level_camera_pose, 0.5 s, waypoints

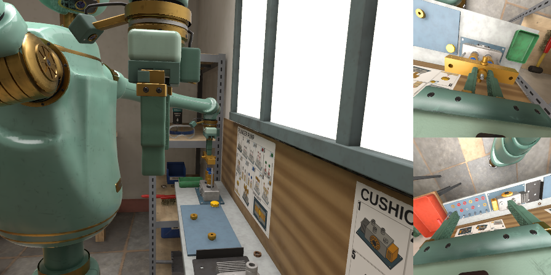R -54 65 310, 0 100 0, -10 0 99, 110. L 18 271 1259, -1 100 0, -15 0 99, 21. Base. Camera 480, 0 16 99, 100 -3 0
R487516327500600500490500599110 L505568565499600500485500599021 B500500500

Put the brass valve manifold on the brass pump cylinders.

R486516327500600500490500599110 L506570565499600500485500599000
